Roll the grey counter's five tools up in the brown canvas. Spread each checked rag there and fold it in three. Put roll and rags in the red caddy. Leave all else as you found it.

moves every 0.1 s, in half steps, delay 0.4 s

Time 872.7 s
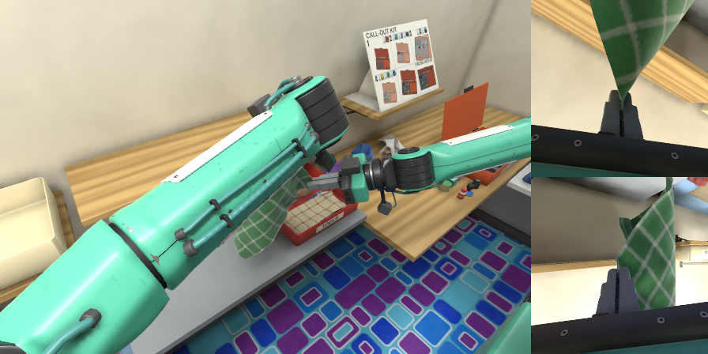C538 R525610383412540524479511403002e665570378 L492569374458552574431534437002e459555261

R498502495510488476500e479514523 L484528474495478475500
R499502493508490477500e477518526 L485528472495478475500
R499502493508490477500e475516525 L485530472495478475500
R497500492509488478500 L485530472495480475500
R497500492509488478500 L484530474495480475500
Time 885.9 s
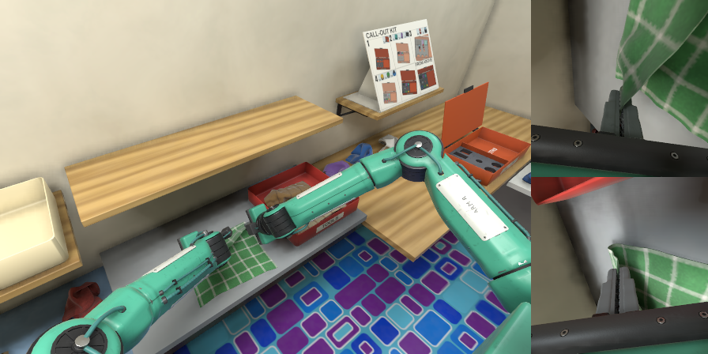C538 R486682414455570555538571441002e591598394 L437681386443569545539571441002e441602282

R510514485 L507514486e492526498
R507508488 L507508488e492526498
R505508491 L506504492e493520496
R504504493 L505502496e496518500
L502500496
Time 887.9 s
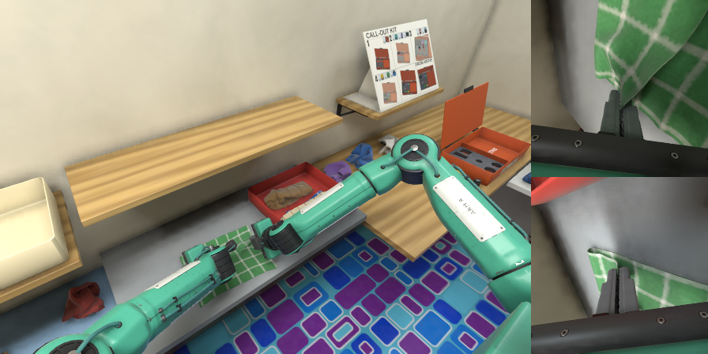C538 R489689409455570555539571441002e590600395 L439687382443569545539571441002e438607281

R500498500 L498496508
hold
L501498503
hold
L501496498
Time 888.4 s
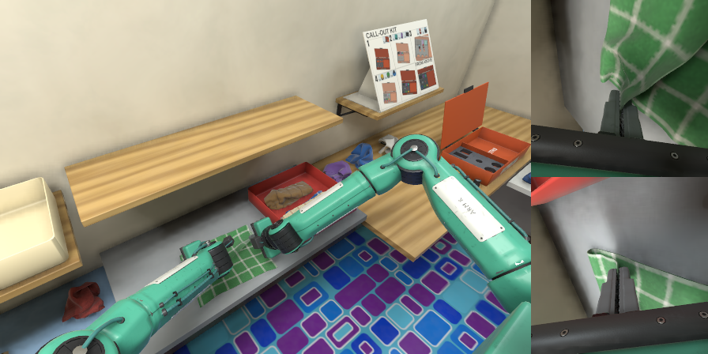C538 R489689410455570555539571441002e591600395 L438687385443569545539571441002e439608282

L501496498
hold
hold
hold
L501500498
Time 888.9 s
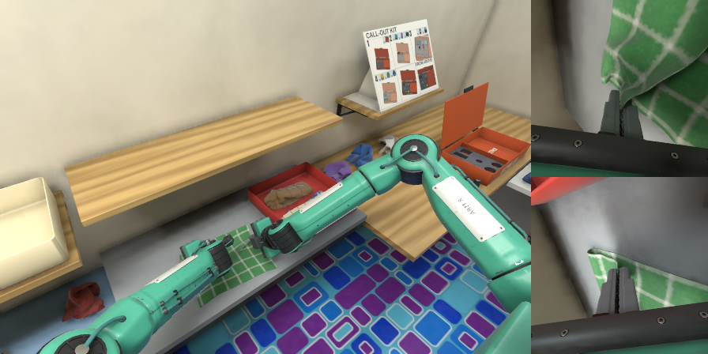C538 R488689410455570555539571441002e590600395 L437687386443569545539571441002e439608283

R501500498 L501502498
R501502498 L501502498
R503504499 L501502498
R503504499 L503502499
L503502499
R501496498 L501498498
hold
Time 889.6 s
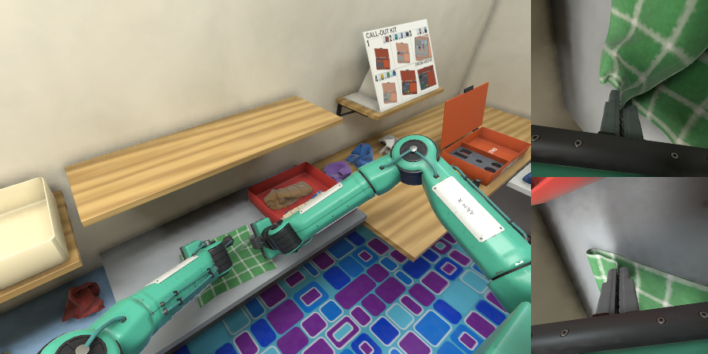C538 R488689410455570555539571441002e590600395 L437688386443569545539571441002e439609283

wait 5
R502500501
hold
R501498498
L500500500
R501498498
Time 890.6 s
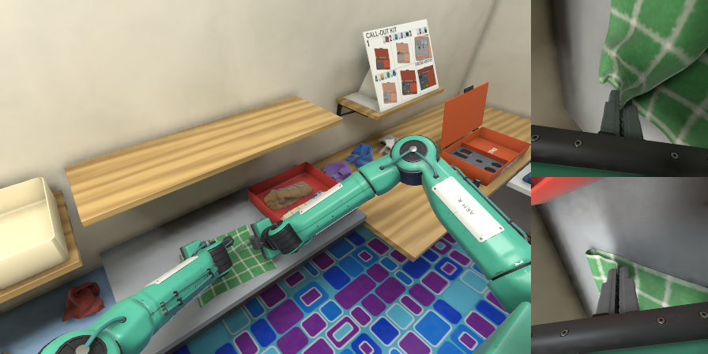C538 R488689410455570555539571441002e590601395 L437688386443569545539571441002e439609283

R503500499 L504498497
R505500496 L506500492
R507500495 L507502490
R507500495 L510502489
R507502495 L510504489
R507502495 L507506490
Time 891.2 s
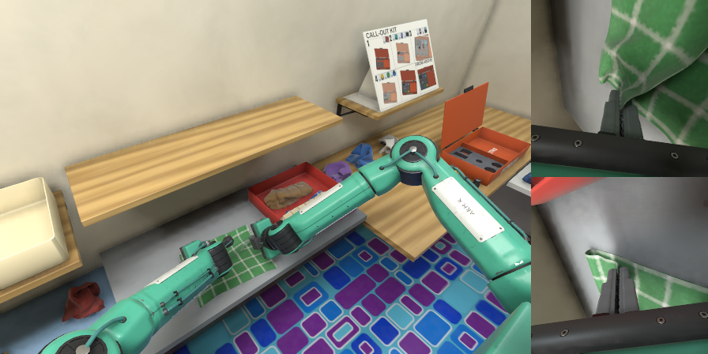C538 R489690410455570555539571441002e590601395 L438688386443569545539571441002e439609282

R507504495 L508508489
R507504495 L509508487
R508504493 L509510487
R508506493 L508512489
R507506495 L508512489
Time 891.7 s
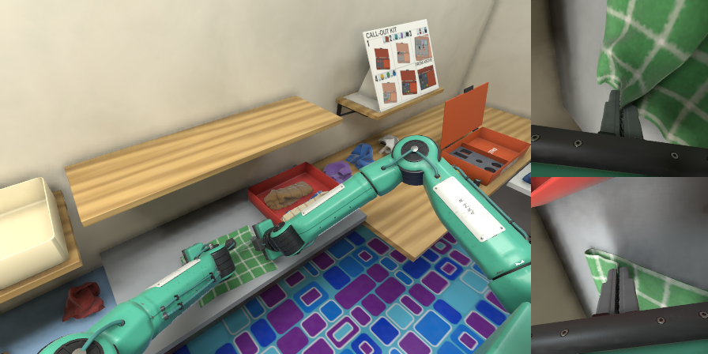C538 R490690409455570556538571441002e591601396 L439688383442568545538571442002e438609281

R507508495 L511514488
R508508493 L512514486
R509508491 L510516485
R508510493 L509516487
R508510493 L510516485
